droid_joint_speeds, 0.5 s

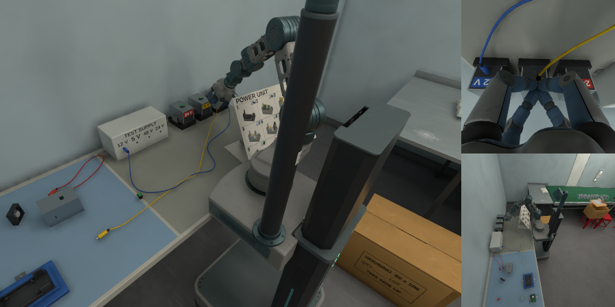R joints 84 -66 27 112 -13 7 -60, 581 -252 118, 59 4 -81, 53 73 42, 4, tips 0 -15 154, 13 0 154, 0 9 151, -8 0 151. Torso joints 589. Base. Camera -248 555 735, 51 -59 -63, -73 -68 5

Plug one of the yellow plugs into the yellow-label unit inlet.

[-0.05, 0.03, 0.03, -0.05, 0.05, 0.01, 0.07, 1.00, 0.000, 0.000, 0.000, 0.000, 0.000, 0.000, 0.000, 0.000, 0.000, 0.000, 0.000, 0.000, 0.000, 0.000, 0.000, 0.000]
